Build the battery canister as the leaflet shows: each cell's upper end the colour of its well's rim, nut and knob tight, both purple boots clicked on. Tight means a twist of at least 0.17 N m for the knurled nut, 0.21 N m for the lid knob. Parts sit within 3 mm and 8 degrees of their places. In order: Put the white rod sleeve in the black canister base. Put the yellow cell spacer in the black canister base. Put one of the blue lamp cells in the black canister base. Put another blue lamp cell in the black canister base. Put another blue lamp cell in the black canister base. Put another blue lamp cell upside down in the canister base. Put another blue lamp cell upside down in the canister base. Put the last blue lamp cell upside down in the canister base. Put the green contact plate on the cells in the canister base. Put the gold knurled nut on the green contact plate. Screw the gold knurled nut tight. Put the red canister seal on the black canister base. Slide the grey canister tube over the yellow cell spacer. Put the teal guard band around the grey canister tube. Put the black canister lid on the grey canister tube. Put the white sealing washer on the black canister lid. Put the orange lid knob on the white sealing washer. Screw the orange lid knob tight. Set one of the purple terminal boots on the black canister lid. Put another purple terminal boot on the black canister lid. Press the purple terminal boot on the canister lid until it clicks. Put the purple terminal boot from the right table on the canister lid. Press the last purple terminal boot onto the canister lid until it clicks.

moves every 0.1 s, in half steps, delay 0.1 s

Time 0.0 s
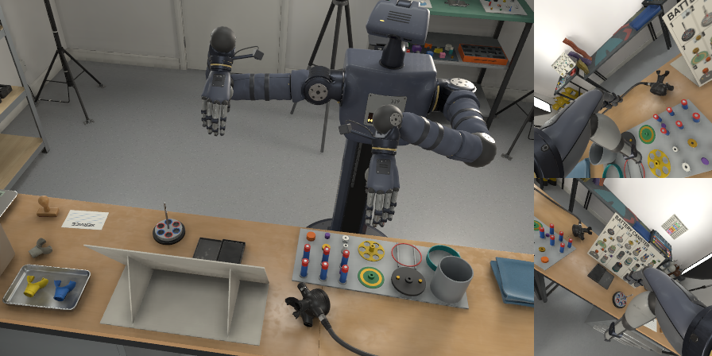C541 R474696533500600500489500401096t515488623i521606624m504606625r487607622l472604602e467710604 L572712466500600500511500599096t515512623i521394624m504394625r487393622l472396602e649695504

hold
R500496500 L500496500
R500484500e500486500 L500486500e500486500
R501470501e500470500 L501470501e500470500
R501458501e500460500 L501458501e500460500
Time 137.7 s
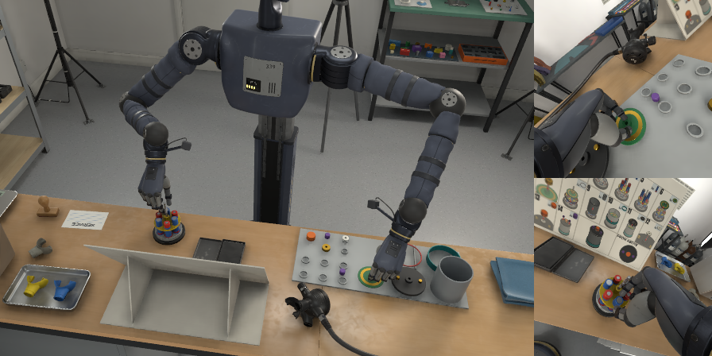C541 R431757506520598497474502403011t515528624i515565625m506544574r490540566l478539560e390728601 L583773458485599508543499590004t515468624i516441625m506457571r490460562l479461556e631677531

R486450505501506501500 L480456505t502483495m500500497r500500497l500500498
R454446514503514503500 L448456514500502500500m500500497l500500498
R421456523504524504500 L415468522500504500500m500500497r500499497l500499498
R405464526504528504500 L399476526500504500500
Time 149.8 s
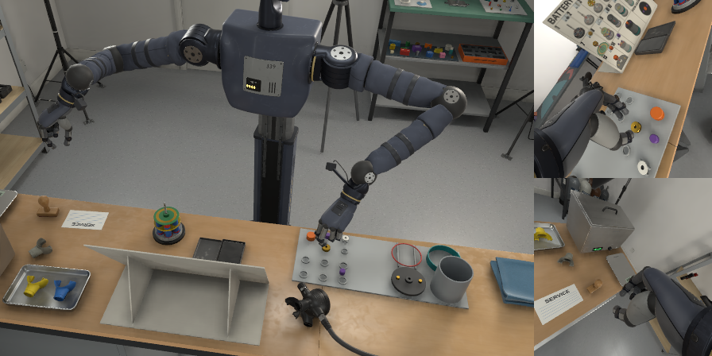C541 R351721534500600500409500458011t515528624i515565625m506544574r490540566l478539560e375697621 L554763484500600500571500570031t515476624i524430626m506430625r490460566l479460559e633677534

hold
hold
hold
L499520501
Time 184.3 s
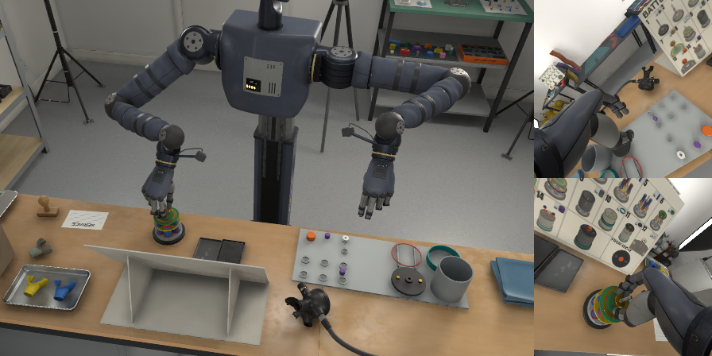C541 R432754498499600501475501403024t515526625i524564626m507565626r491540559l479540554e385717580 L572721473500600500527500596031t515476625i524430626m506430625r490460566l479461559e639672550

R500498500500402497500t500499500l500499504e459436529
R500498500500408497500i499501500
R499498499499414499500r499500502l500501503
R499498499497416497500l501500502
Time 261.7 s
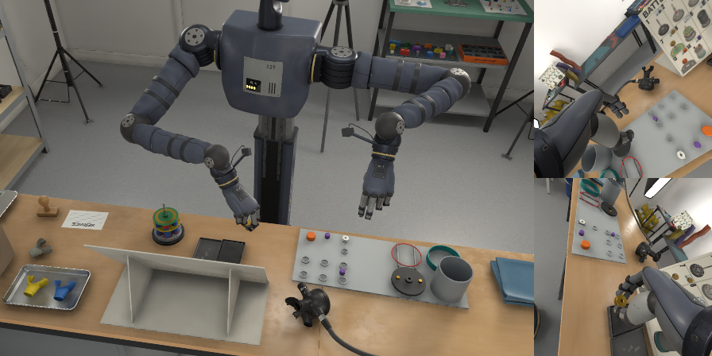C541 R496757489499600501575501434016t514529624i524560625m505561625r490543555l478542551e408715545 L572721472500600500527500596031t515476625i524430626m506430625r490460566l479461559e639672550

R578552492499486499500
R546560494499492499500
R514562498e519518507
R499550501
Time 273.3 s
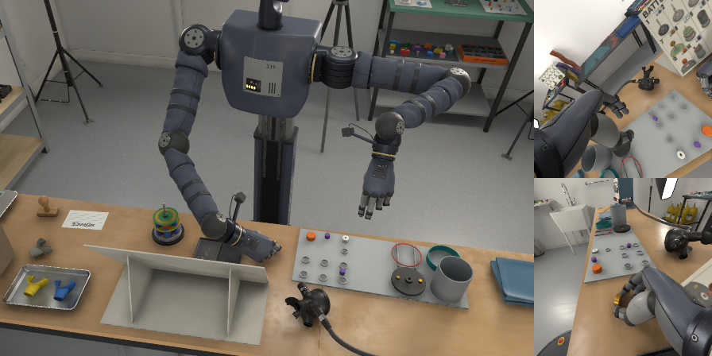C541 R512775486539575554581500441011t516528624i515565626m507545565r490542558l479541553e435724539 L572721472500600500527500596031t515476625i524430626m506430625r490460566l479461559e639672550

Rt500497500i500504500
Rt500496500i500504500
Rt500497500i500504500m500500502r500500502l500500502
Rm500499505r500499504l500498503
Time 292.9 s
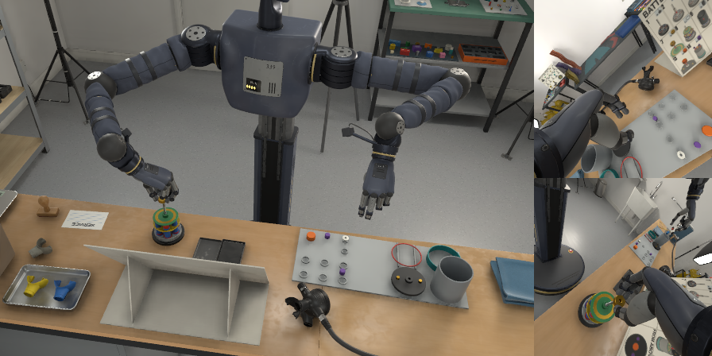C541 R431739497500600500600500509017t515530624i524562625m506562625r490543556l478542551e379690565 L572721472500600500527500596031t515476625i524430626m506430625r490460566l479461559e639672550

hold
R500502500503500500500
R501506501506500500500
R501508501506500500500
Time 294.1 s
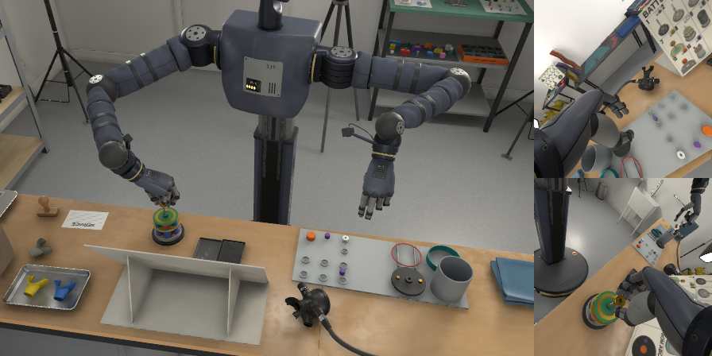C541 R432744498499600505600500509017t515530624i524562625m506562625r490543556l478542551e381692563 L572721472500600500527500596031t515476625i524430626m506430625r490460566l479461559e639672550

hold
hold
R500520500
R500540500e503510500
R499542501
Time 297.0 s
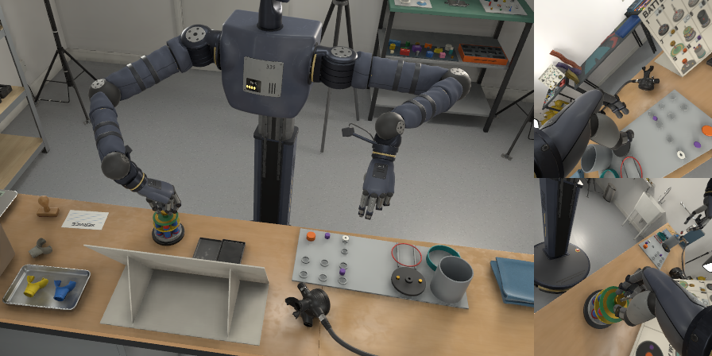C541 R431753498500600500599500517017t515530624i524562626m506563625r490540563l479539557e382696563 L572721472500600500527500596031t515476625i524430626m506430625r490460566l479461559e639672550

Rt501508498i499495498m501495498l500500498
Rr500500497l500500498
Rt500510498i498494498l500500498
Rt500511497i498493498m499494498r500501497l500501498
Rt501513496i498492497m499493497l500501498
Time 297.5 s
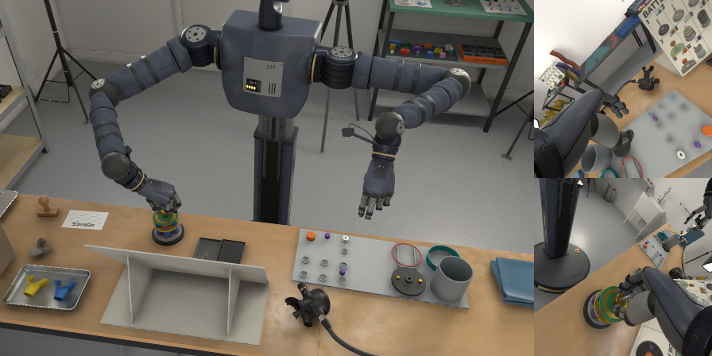C541 R431753498500600500599500517017t516530624i524562625m507563625r490540559l479539554e382696563 L572721472500600500527500596031t515476625i524430626m506430625r490460566l479461559e639672550

R499500501499524501500
R500500500499568501500r499501499l500501499
R499500501500592500500t501508498i499494499m500495499r499501499e464484570
R497500500499594499500t501509498l500501499
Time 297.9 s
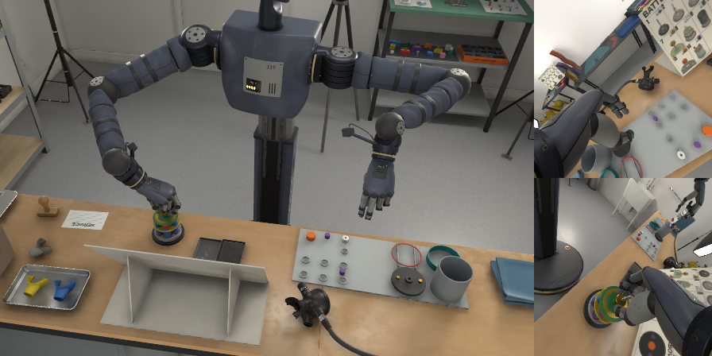C541 R431753498499600500600501493017t515531624i524562625m506563625r490541557l479540552e379695569 L572721472500600500527500596031t515476625i524430626m506430625r490460566l479461559e639672550

R497500500500590500500t501511497i499493498m500493498r500501499
R499502499500582500500t501512497i499491498m500492497
R499502499500576500500i499491497r500502499
R499502501499574501500m500493497
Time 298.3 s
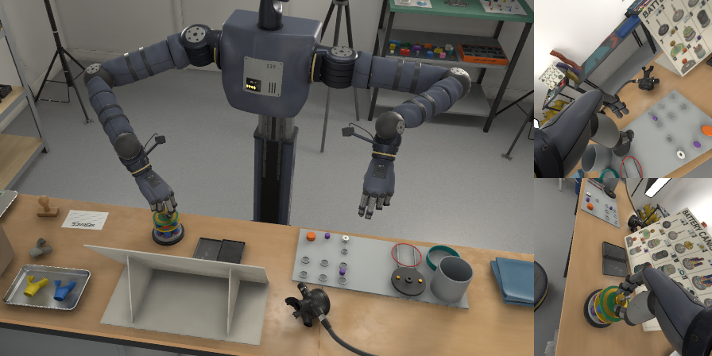C541 R431753498500600501573501432017t515531624i524562626m506563626r490542556l478541551e374692580 L572721473500600500527500596031t515476625i524430626m506430625r490460566l479461559e639672550

R499502501499574501500i498493497m500494497
R497500500500576500500m500493497
R497502500500582500500
R499502499499594501500t502512496
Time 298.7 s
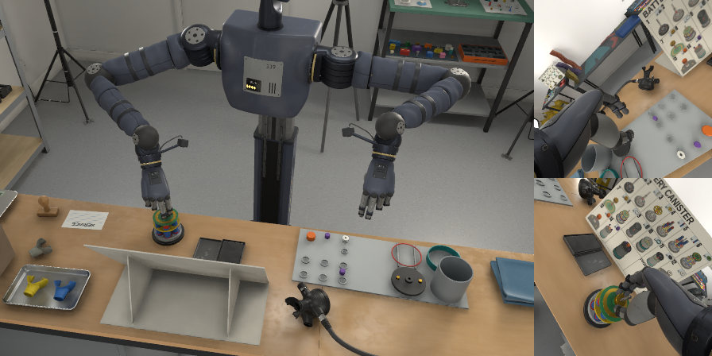C541 R432753498500600501525501403017t515531624i524562625m507563625r490543556l478541551e374694582 L572721472500600500527500596031t515476625i524430626m506430625r490460566l479461559e639672550

R499500499499604501500i499492498
R497500497500606500500
R499500499500588500500t501507498i499496499m499496499
R497500500499550501500t500501500i499500500m500501500
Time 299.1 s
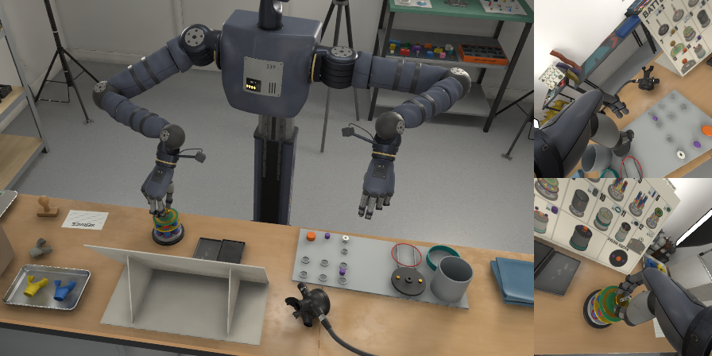C541 R432753498501600500451500413017t515530624i524562625m507562625r490543556l478541551e381705572 L572721472500600500527500596031t515476625i524430626m506430625r490460566l479461559e639672550

R499500501501498501500t500499500i500503500m500502500
R499500501501440501500t500499500i500504500m501504500
R499500501500404500500t500498500i500504500m500504500e450446561
R497500503500392500500t500497500i500504500m500504500
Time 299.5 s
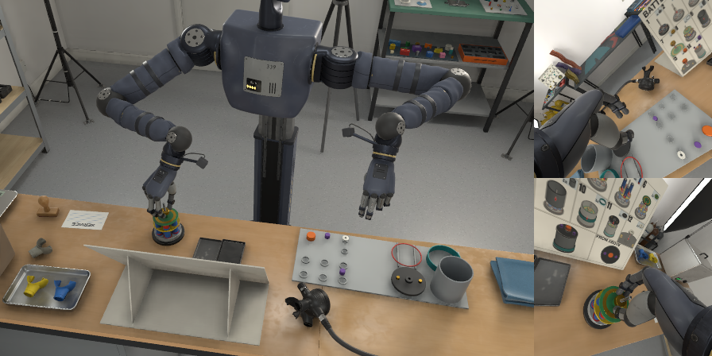C541 R432753498500600500450500413022t515527624i524564625m507565625r490543556l478541551e382706572 L572721472500600500527500596031t515476625i524430626m506430625r490460566l479461559e639672550

R500500500501396499500e463444549
R501500499500408497500i500502500m500502500r500498503l500500503
R501498499500418497500r500499503l500499503
R500498500499424499500i500501500r500498506l501498506
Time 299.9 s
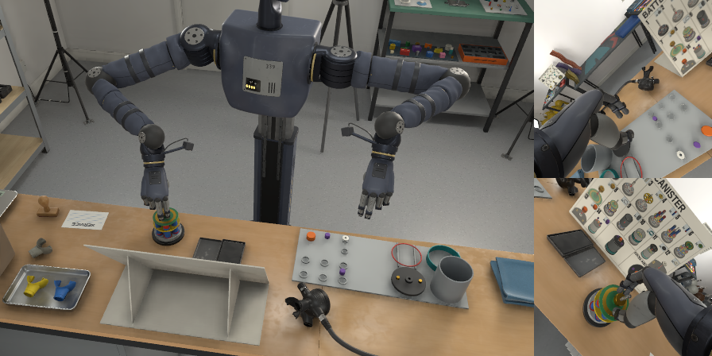C541 R431753498499600501524501403028t515525624i524568625m507569625r490543556l478541551e374695582 L572721473500600500527500596031t515476625i524430626m506430625r490460566l479461559e639672550

R499498499497426497500i500501500r500499503l500499503
R499498499500428497500
R501498499500426497500r500500502l500500502
R501498499499418499500e515504457
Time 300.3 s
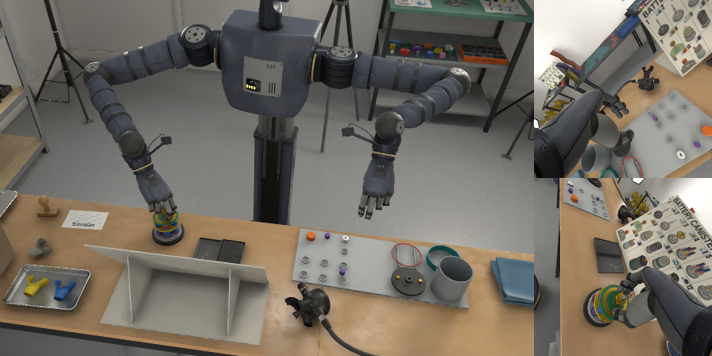C541 R431753498499600501573501431029t515525624i524569625m507569625r490541561l478540556e373691580 L572721473500600500527500596031t515476625i524430626m506430625r490460566l479461559e639672550

R501498499499412499500t500505500i500495500m499495500r500499504l501499503
R501500499500404500500r500499503
R500500500500406500500i500495500m500495500
R500498500500446500500t500504500i500495500m500495500r500500501
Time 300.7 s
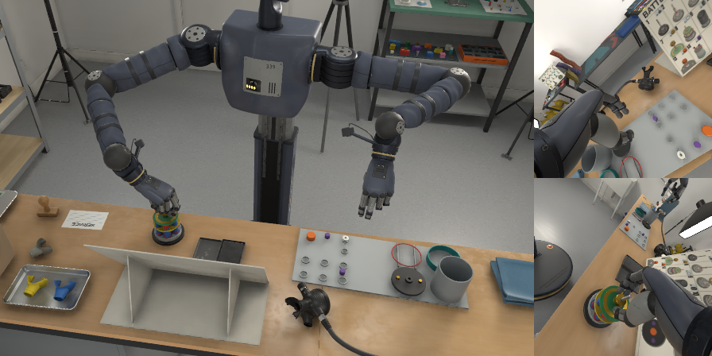C541 R431753498500600500600500491022t515528624i524566625m506566625r490540565l479539559e378693569 L572721472500600500527500596031t515476625i524430626m506430625r490460566l479461559e639672550

R500500500501498501500t500499500i500499500m500499500
R499500501501552501500t500505499i499497499m500498499r500500499e478492538
R497500503500588500500t501511497i499495498m500496498r500500497l500500498
R497500503499592499500t501515496i499494498m500494497l501500497
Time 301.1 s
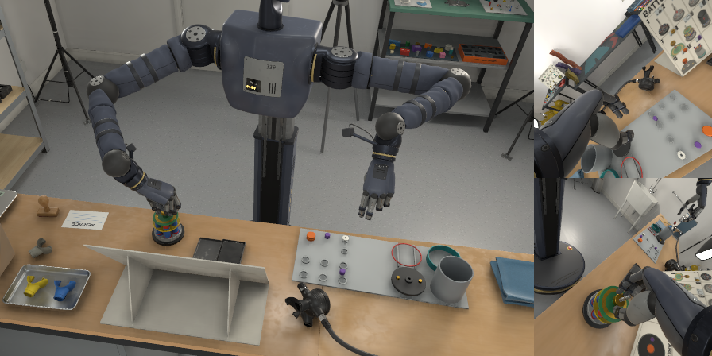C541 R432753498500600500600500497020t515528624i524564626m506563626r490540566l479539559e379694567 L572721472500600500527500596031t515476625i524430626m506430625r490460566l479461559e639672550

R500500500499584501500t502512496r500500497
R500500500499580501500t502512497i499492498m499491497r500500497l501501497e481478541
R500500500499576499500
R500500500499572499500t502512497m500492497r500500497l500500498e496514528
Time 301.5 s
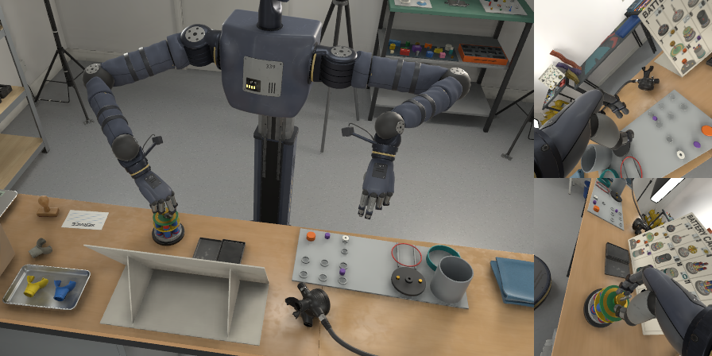C541 R431753498499600501577501437017t515531624i524563625m506563625r490540562l479539556e374690579 L572721473500600500527500596031t515476625i524430626m506430625r490460566l479461559e639672550

R500500500500574500500r500501497l500500498
R500500500500576500500
R500500500500578500500
R500500500499588501500t503513496r500501498l500501498
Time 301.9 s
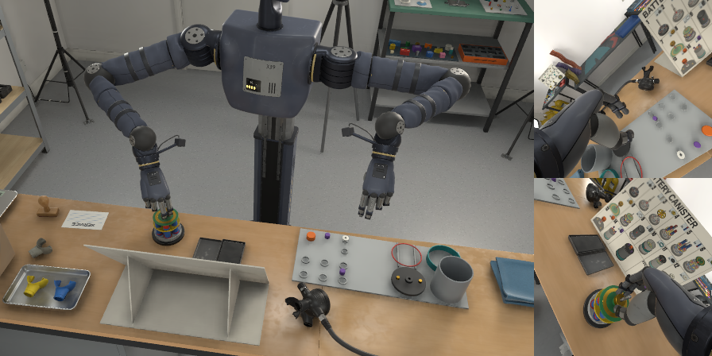C541 R431753498500600501531501405017t515531624i524562625m507562625r490541558l479540553e373694583 L572721472500600500527500596031t515476625i524430626m506430625r490460566l479461559e639672550

R500500500499600501500
R499500499500606500500
R499500499500602500500t502511497i498495498m499495498r500501499
R499500499500568503500t500504499i499498499m500498499r499500500
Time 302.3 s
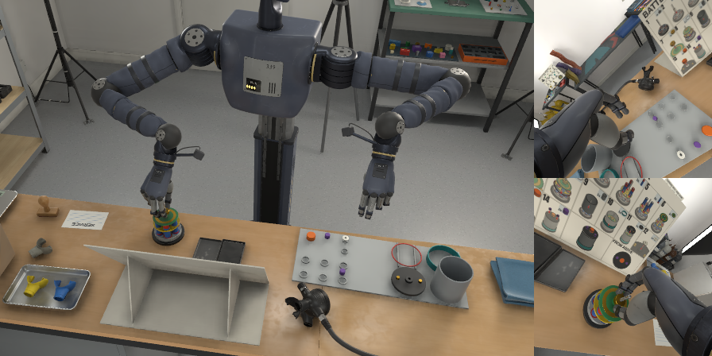C541 R431753498501600500460500408017t516530624i524562625m507562625r490541557l478541551e380704575 L572721473500600500527500596031t515476625i524430626m506430625r490460566l479461559e639672550

R499500499501530501500t499500500i500501500m500501500r500500501l500500501
R499500499501510501500t500499500i501502500m501503500
R500500500t501498500i501504500m500504500
Rt501497499i500505500m500505500
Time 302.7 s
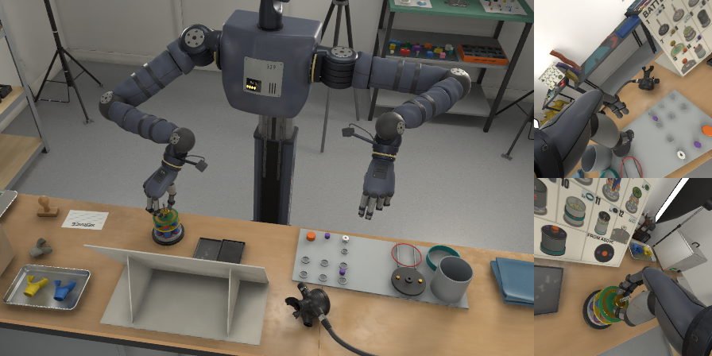C541 R431753498500600499433500426020t514528624i524563625m507563625r490542557l478541552e385709568 L572721472500600500527500596031t515476625i524430626m506430625r490460566l479461559e639672550

Rt500496499i500505500m500505500r500499503l501499502
Rt500497500i499503500r500499504l501498503
Rt500499500l501499505
R499500501500494500500
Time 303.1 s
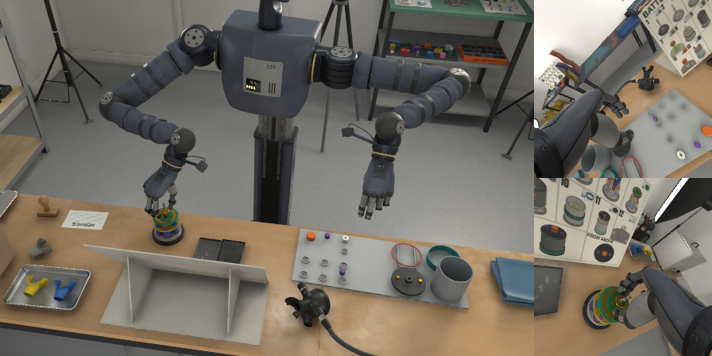C541 R431753498500600500433500426029t515524624i524569625m507569625r491541560l479540554e385709568 L572721472500600500527500596031t515476625i524430626m506430625r490460566l479461559e639672550

R499500501500458500500t500501500r500500502l500500503
R501500501501416499500
R500498503501396499500r500500502l500500502
R500498503500394500500r499500502e457438554
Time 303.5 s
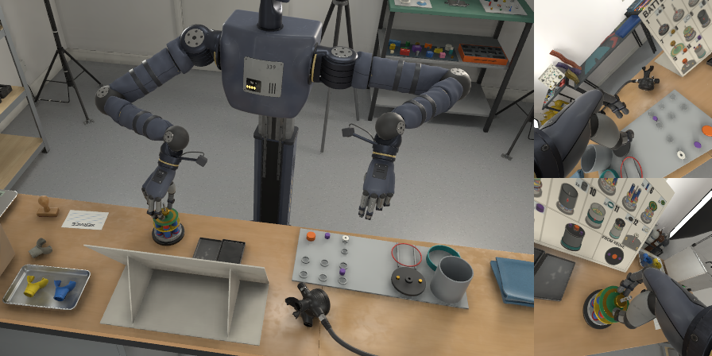C541 R432753498500600501460501409030t515524624i524569625m507569625r491541563l479539558e380705574 L572721472500600500527500596031t515476625i524430626m506430625r490460566l479461559e639672550

R500500500499404499500
R499498499500416497500r500500502
R500498500500422497500e487464509
R499498499499426499500
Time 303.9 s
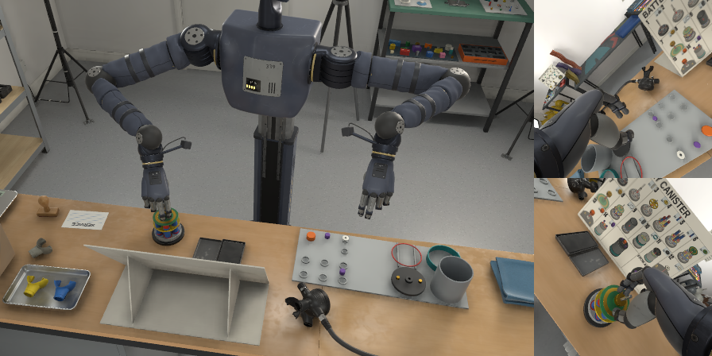C541 R432753498499600501531502405029t515525624i524569625m507569625r490540565l479539559e374694582 L572721473500600500527500596031t515476625i524430626m506430625r490460566l479461559e639672550

R499498499499428499500
R500500500500426497500
R501500499499420499500
R501498499499416499500
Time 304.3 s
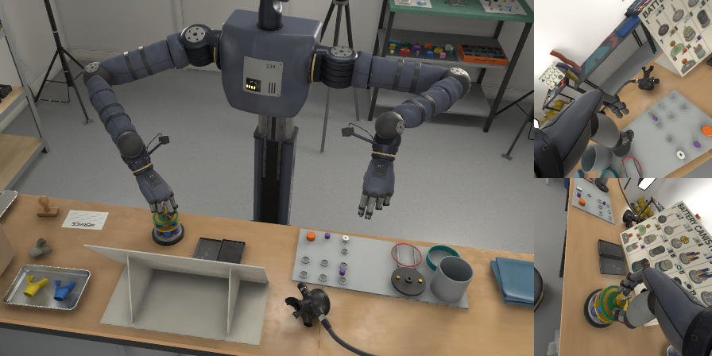C541 R431753498499600501577501437029t515525624i524569625m507569625r490540566l479539559e374691579 L572721473500600500527500596031t515476625i524430626m506430625r490460566l479461559e639672550

R501498499500408500500t500504500i500496500m499496500
R501500499500400500500
R501500499501426499500m500496500e532506439
Rt500503500i500496500m500496500
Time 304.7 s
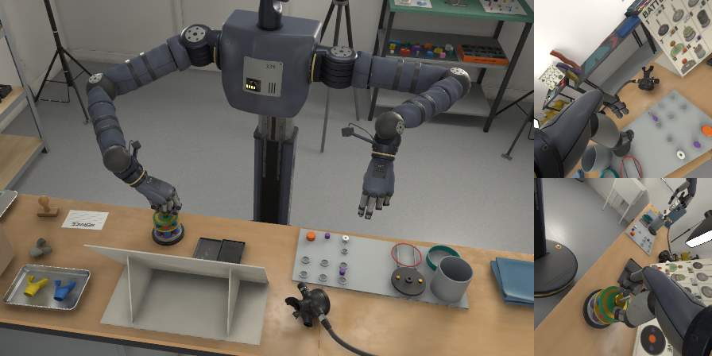C541 R432753498500600499600500501024t515527624i524566625m506567625r490540566l479539559e380695567 L572721472500600500527500596031t515476625i524430626m506430625r490460566l479461559e639672550

R500500503501524501500t500499500i500496500m500496500
R498502504500572503500t500498500m500496500
R498500504499592501500i500501500m500496500e464484570
R499498501499592499500t500501500i499500500m501500500
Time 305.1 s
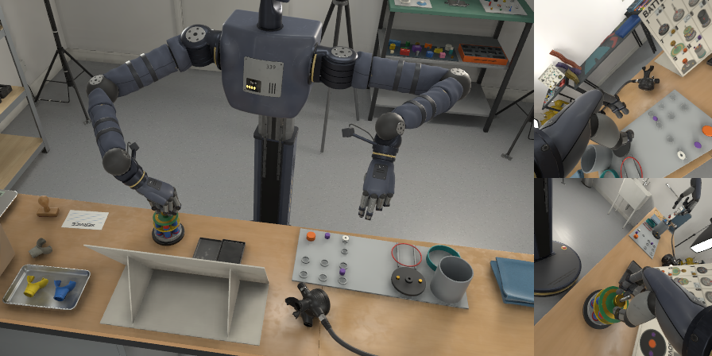C541 R432753498499600501599501489021t515526624i524563625m506562625r490540566l479539559e378694569 L572721472500600500527500596031t515476625i524430626m506430625r490460566l479461559e639672550

R499500499500586500500t500507499i499497500m500497499r500500499l500500499
R499502499500580500500t501513497i499494498m499494497r500500497l500500497
R499500501497574500500t501514497i499493498m499492497l501500497e491500532
R500500503497572500500r500500497e500522524
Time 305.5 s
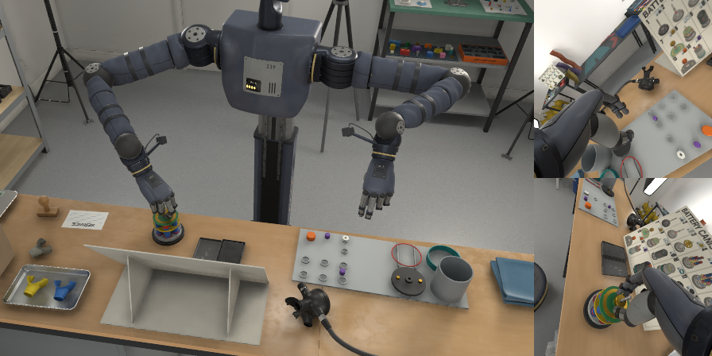C541 R432753498500600501572501430018t515529624i523562625m506562625r490540565l479539558e373691580 L572721472500600500527500596031t515476625i524430626m506430625r490460566l479461559e639672550

R501500501500576500500t502513496i499493498r500500497l501501498
R500500500500578500500t502512497m500493497l500500498
R500500500499584501500i499492498m500492497r500500497l500500498
R500500500499596501500l500500498
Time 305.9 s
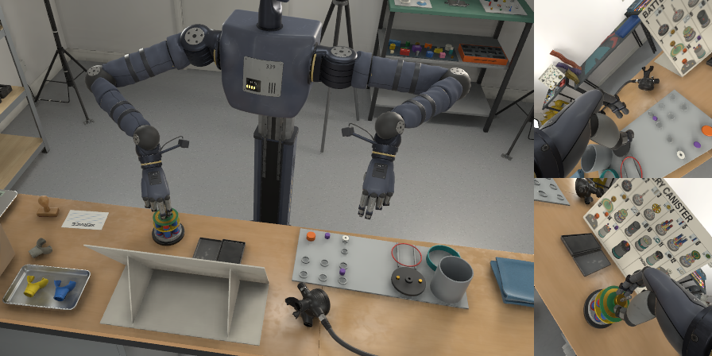C541 R432753498500600501523500403017t514530624i523562625m506562625r491540561l479540555e374696583 L572721472500600500527500596031t515476625i524430626m506430625r490460566l479461559e639672550

R500500500500602500500r499500497l500501498
R500500500500604500500
R501500501501584501500t501507499i499497499m500497499r500500499
R501500501501546501500t500501500i500501500m500501500r501500501l500499501
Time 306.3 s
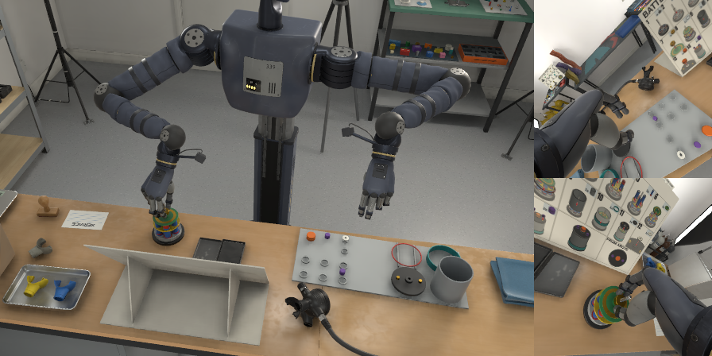C541 R432753498501600499449500414017t515529624i524561625m506562625r490540558l479540553e382707573 L572721472500600500527500596031t515476625i524430626m506430625r490460566l479461559e639672550

R501500501501492501500t500499500i500502500m500502500
R501500501501434501500t501498500i500503500m500503500e462462539
R499500501501402501500t501496500i500504500m500503500
R499500501501392499500t500495500i500505500m500505500r500500502l501500502
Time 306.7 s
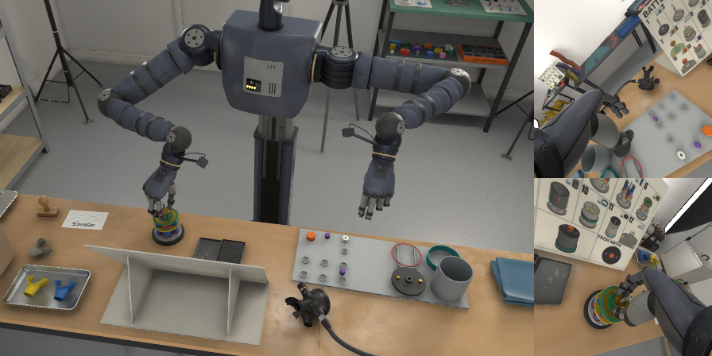C541 R432753498500600500452500412021t514528624i524564625m506565626r491540559l478539554e382707573 L572721472500600500527500596031t515476625i524430626m506430625r490460566l479461559e639672550

R501500501501398499500t500497500i500504500l500500503e462438545
R500500500499412499500t500499500r499500502l500500503
R500498500499420499500r499500502l500500504
R500500500500422497500l500500502
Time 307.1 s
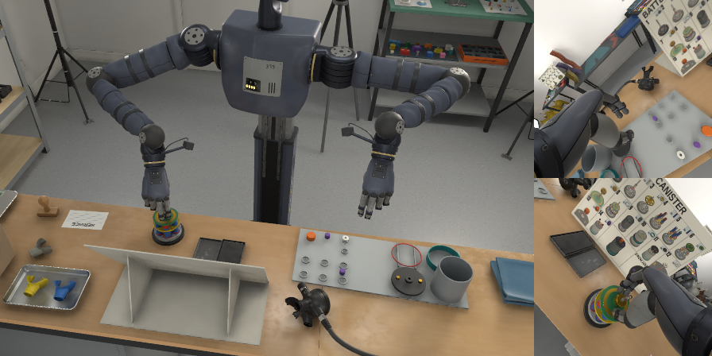C541 R432753498499600500525501403030t515524624i524569625m506569626r491540561l478539556e374695582 L572721472500600500527500596031t515476625i524430626m506430625r490460566l479461559e639672550

R497500500500424497500r500500502l500500502
R499498499500426500500r500500502
R500498497500422500500r500500502
R501498499500416497500r500500502
